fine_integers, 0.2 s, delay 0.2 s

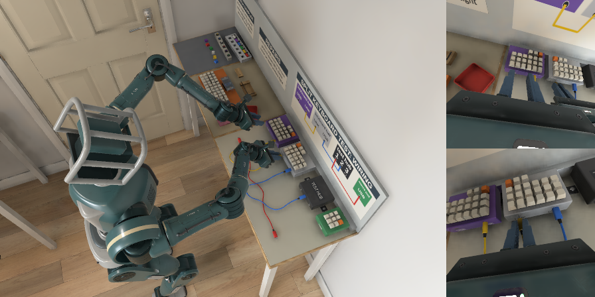R 669 23 33, 76 -2 -65, -3 -100 0, 9. L 649 166 126, 76 -3 -65, -4 -100 0, 25. Base. Camera 181 -660 1406, 18 50 -85, 92 -39 -3
66859,2318,3341,28441,-499,13088,949,64855,16565,12591,28336,-594,13157,2550,0,0,0

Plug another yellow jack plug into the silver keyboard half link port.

68397,2041,3511,28173,-716,13295,0,64898,16566,12550,28343,-587,13169,2550,-3,0,0
